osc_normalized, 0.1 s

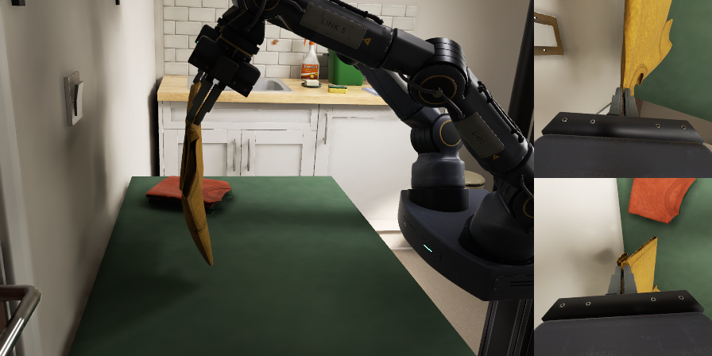R 703 -182 377, 50 -2 -87, -87 3 -50, 3. L 717 209 373, 49 -2 -87, -87 4 -49, 3. Base. Camera 726 1060 551, -15 -94 -32, -99 14 4

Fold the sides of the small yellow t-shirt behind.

[0.000, 0.000, 0.000, 0.000, 0.000, 0.000, 1.00, 0.000, 0.000, 0.000, 0.000, 0.000, 0.000, 1.00, 0.000, 0.000, 0.000]
